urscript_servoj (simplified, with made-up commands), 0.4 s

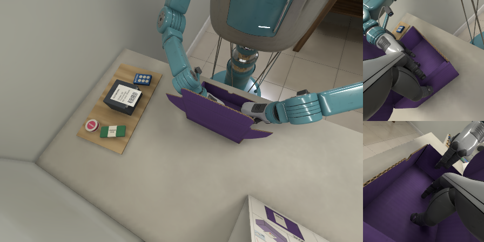R joints 49 11 -52 74 67 -72 -47, 468 9 17, -7 0 -100, 2 100 0, 28, tips 16 17 124, 15 76 125, 6 44 73. L joints 65 42 -75 94 89 -62 -48, 456 144 57, 1 10 -100, 2 100 10, 4, tips 16 -32 123, 17 -58 124, 6 -45 65. Torso joints 302. Base. Camera 753 84 657, -28 -26 -93, -48 87 -10
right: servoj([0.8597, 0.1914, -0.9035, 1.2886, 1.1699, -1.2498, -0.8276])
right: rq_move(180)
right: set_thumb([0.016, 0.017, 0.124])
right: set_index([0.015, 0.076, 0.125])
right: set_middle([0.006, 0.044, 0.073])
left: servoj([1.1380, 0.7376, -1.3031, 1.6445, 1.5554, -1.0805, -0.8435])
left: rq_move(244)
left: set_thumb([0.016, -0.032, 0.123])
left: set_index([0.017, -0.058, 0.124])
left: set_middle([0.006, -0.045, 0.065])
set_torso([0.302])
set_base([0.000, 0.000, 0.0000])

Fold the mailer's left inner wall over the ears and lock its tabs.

right: servoj([0.8543, 0.1880, -0.9112, 1.2638, 1.1606, -1.2429, -0.8386])
right: rq_move(169)
right: set_thumb([0.015, 0.014, 0.125])
right: set_index([0.015, 0.080, 0.125])
left: servoj([1.0514, 0.7800, -1.2163, 1.6014, 1.7227, -1.0186, -1.0352])
left: rq_move(255)
left: set_thumb([0.019, -0.059, 0.112])
left: set_index([0.022, -0.029, 0.110])
left: set_middle([0.006, -0.044, 0.064])
set_base([0.000, 0.000, -0.0001])
